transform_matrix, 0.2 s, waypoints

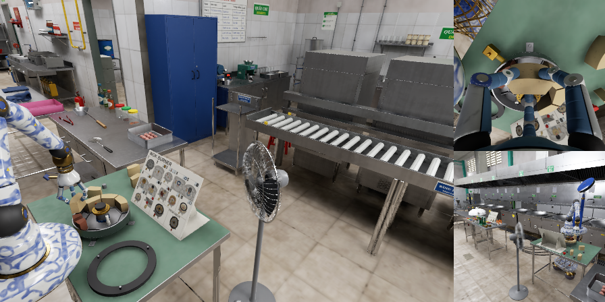R 238 301 148, 1 0 -100, 86 50 1, 42, tips 0 -27 145, 22 13 145, -30 16 146. Base. Camera 275 -875 880, 50 74 -44, 84 -55 3
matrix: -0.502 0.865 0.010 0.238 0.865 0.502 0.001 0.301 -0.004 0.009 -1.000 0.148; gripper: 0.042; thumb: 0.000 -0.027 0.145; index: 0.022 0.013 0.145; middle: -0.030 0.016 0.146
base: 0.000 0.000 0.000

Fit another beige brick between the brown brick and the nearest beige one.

matrix: -0.517 0.856 0.019 0.238 0.856 0.517 -0.002 0.301 -0.011 0.016 -1.000 0.128; gripper: 0.027; thumb: -0.001 -0.022 0.144; index: 0.015 0.014 0.143; middle: -0.018 0.008 0.142
